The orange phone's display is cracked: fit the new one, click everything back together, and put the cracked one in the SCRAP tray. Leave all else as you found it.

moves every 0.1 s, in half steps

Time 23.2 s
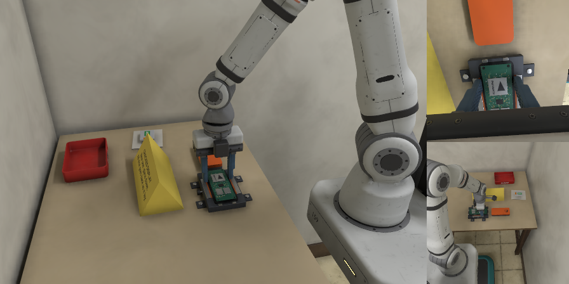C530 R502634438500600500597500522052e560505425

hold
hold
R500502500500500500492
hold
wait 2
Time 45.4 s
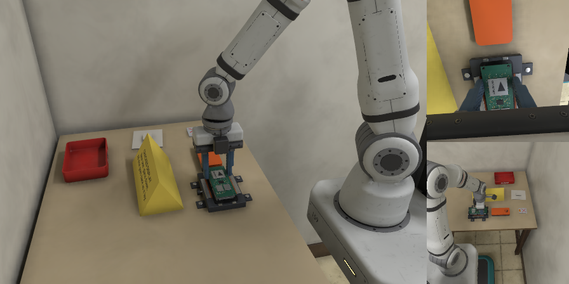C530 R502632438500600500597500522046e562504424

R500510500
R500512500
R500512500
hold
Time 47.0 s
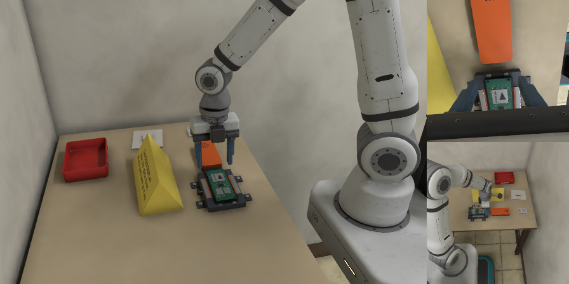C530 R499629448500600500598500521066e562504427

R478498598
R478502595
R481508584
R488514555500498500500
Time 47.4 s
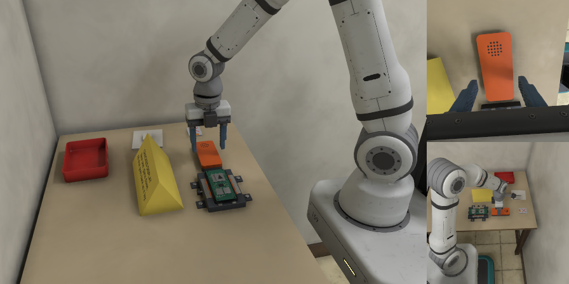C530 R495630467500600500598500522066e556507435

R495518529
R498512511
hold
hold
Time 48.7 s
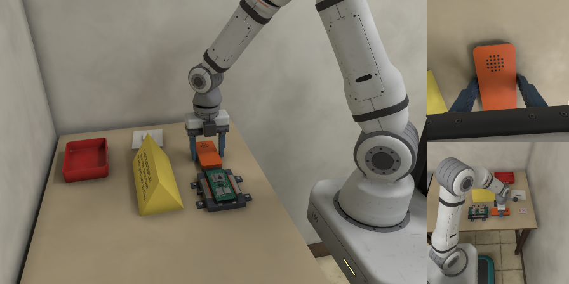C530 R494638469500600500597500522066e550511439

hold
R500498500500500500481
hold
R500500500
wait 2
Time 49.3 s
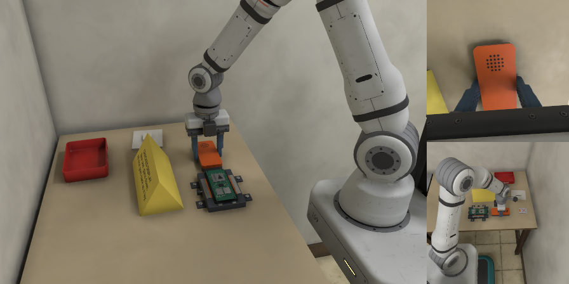C530 R494638469500600500597500522056e550511439

hold
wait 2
R501476497500500500490
R502452489
R509442463
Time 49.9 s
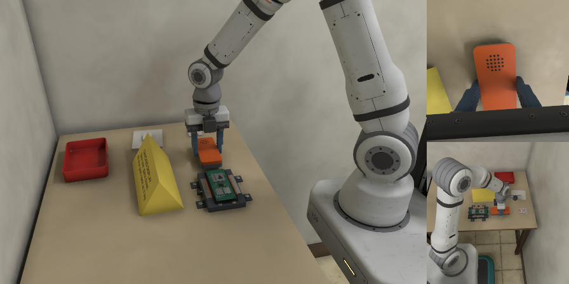C530 R495633468500600500597500522055e553509437

R515452435
R520470413
R523486404
R525498398
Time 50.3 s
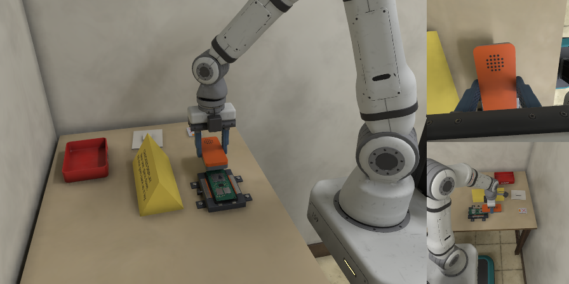C530 R498626452500600500597500522055e562504428

R524502401
R522506412
R516510430
R511514457
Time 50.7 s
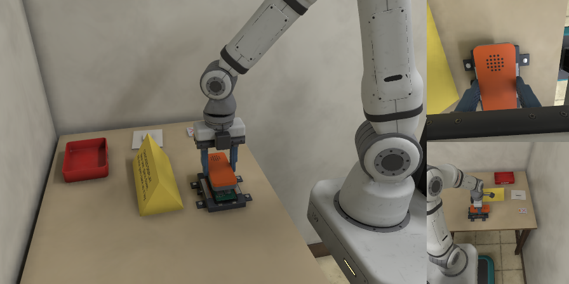C530 R503628433500600500597500522055e567503422

R504516481
hold
hold
hold
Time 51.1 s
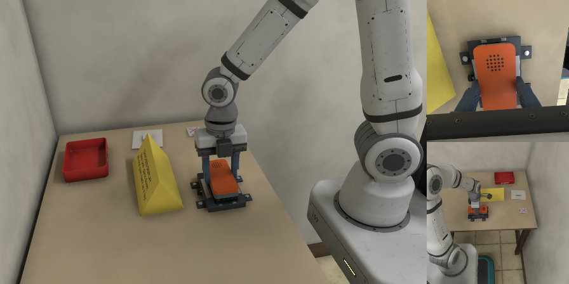C530 R503630431500600500597500522055e565503421

R498506501
R498512501
R501514502
R501514502
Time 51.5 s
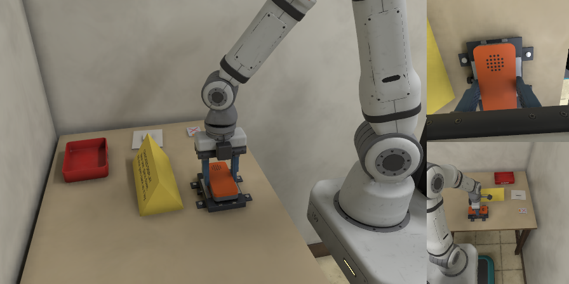C530 R503632431500600500597500522055e564503422

R500516500
R500520500
R500526500
R500532500
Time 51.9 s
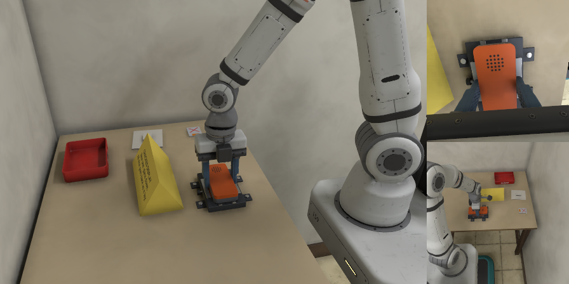C530 R503633431500600500597500522055e562504422

R500532500
R500530500
R500518500
R500506500
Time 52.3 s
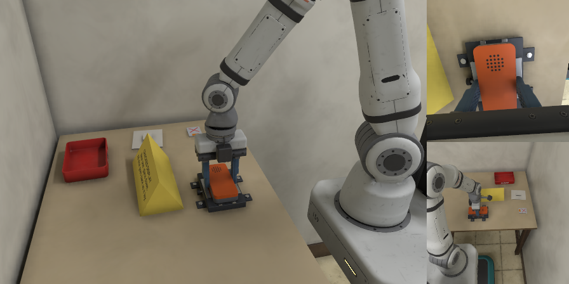C530 R503633431500600500597500522055e562504422

R500500500
R500496500
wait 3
R500496500500498500510
R500496500500498500509
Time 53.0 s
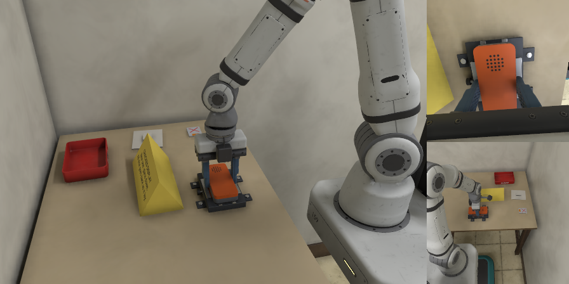C530 R503633431500600500597500523055e563504422

hold
hold
hold
hold
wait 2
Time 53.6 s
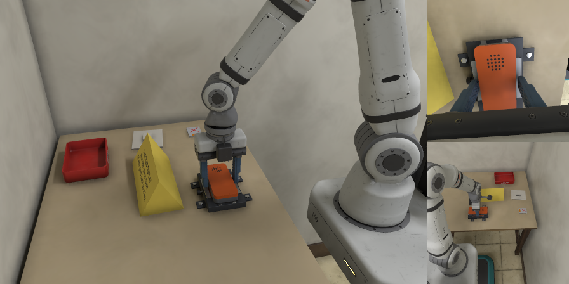C530 R503633431500600500597500523064e563503422

R499480503
R498462508
R491462534
R482478564
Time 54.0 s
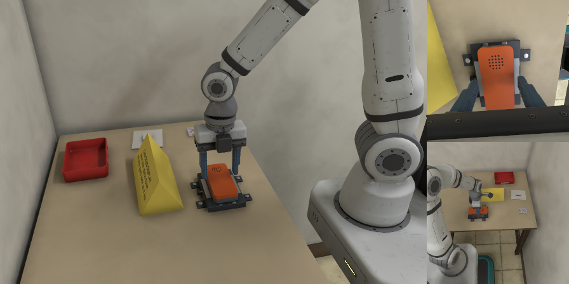C530 R502627434500600500597500523064e567502422

R475492590
R473498606502502499500
R470500612
R470500615
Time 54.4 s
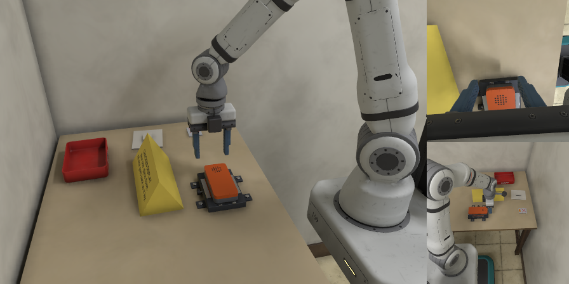C530 R497626455500600500597500522064e561505429

R470500615
R470500615
R467500614
R469500613
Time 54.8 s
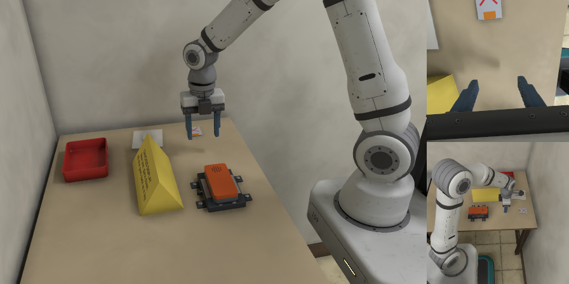C530 R491626478500600500597500522064e553510440

R469502613
R469508611
R473526598
R479544578
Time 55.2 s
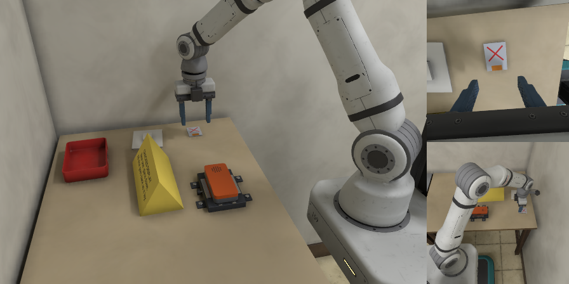C530 R484628501500600500597500522064e545518453

R489548545
R495538518
R499520503
R500508500
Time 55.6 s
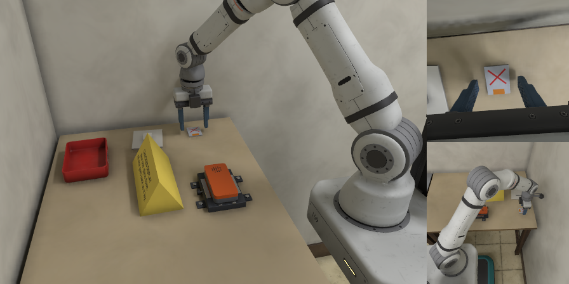C530 R483636507500600500597500522064e541523459

hold
hold
R501510497500500500490
R501520497
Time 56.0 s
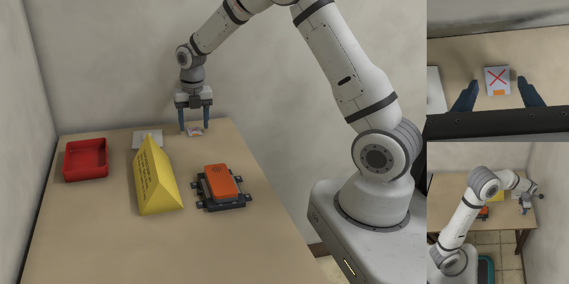C530 R483636507500600500597500522064e541523459

R500518500
hold
R500500500
hold
hold
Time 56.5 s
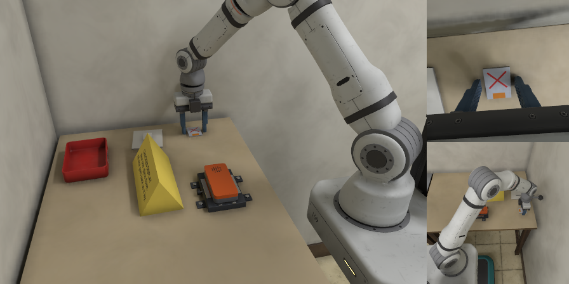C530 R483639507500600500597500522054e540524460

hold
R500500500500500500485
hold
hold
hold
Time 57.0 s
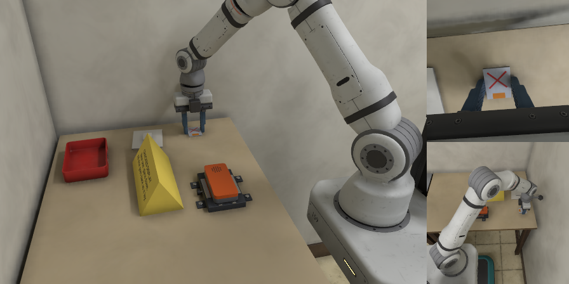C530 R483639507500600500597500522041e540524460

hold
hold
R502498499500500500497
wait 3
R498474501
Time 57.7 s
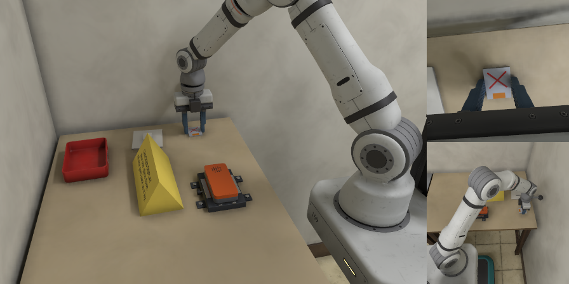C530 R483639507500600500597500522041e540524459

R497446499
R491418494
R481406486
R462410475
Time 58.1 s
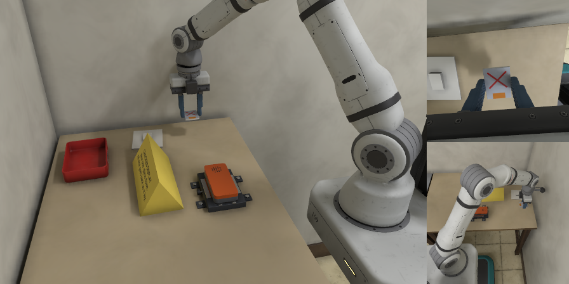C530 R480621505500600500597500522041e544519455

R446430461
R430460450
R419484441
R412498438
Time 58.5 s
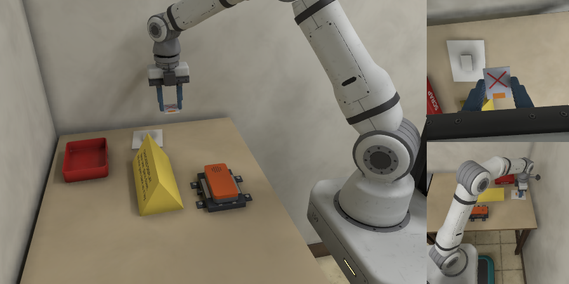C530 R465614494500600500597500522041e540519450

R411500436
R411500436
R411500436
R412502438
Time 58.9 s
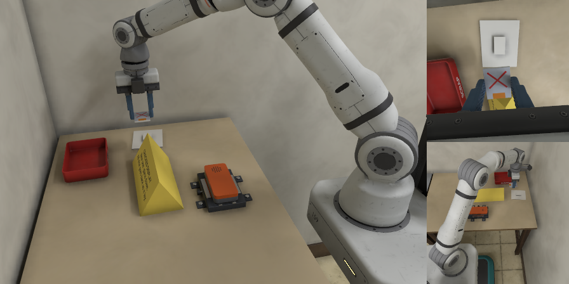C530 R446614481500600500597499522041e529526446

R412502438
R414500437
R413500435
R412506438
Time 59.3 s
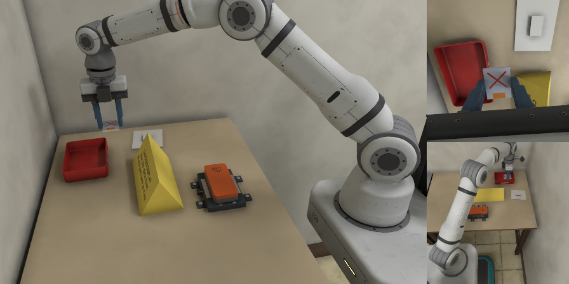C530 R428614468501600500597499522041e517536441

R416518440
R432542451
R451562465
R474562481
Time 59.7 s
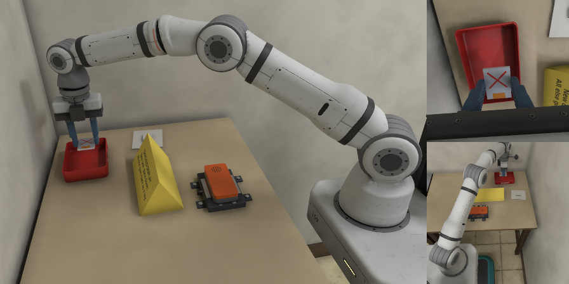C530 R415623458501600500597499522041e505550438

R490550492
R500526500
hold
hold
R500498500
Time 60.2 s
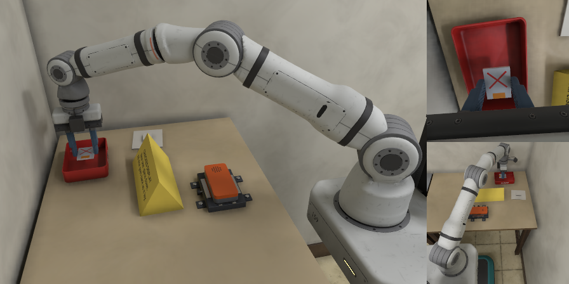C530 R414628458500600500597500522041e503553438

R500502500
R500524500
R500546500
R500548500
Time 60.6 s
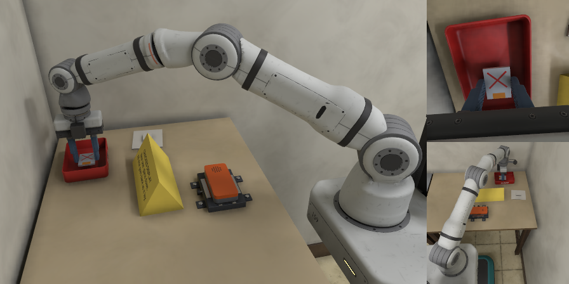C530 R414635458500600500597500522041e503555438

R502532499
R503514501
R500506500
hold
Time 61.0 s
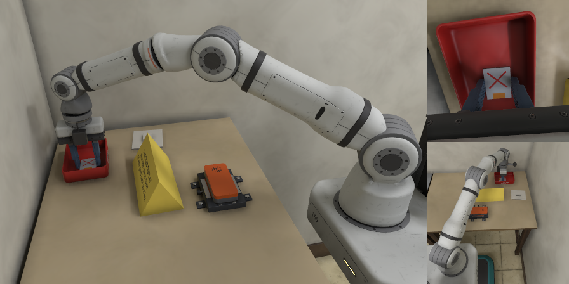C530 R414638458500600500597500522041e502556438

R500500500
R500500500500500500511
hold
R500498500
hold
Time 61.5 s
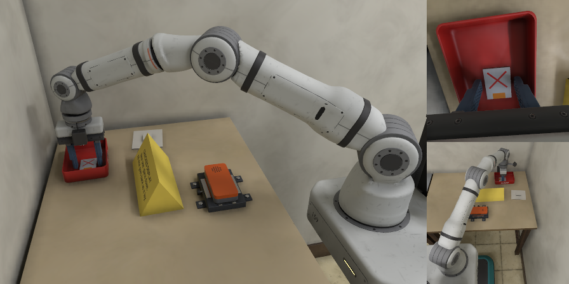C530 R414638458500600500597500522052e502556438

hold
hold
R500474500
R501448502
R504418500
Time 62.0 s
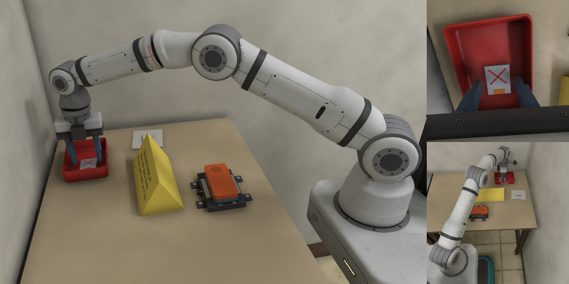C530 R414633458500600500597500522052e503554438

R513408499
R533412493
R554430491
R557456489
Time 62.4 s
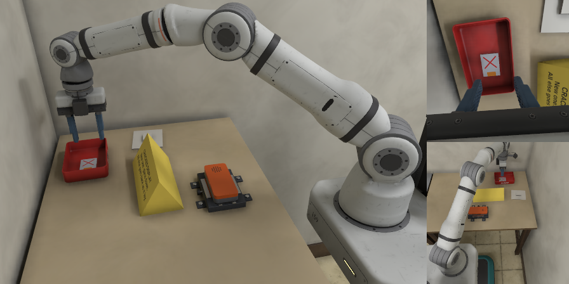C530 R421616457500600500597500522052e510542436

R545478492
R523494495
R509498499
hold
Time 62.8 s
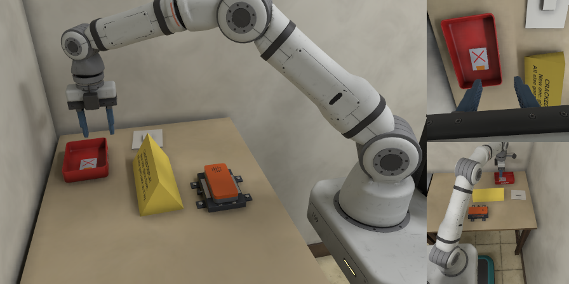C530 R427613456500600500597500522052e515535435

R500500500
hold
hold
hold
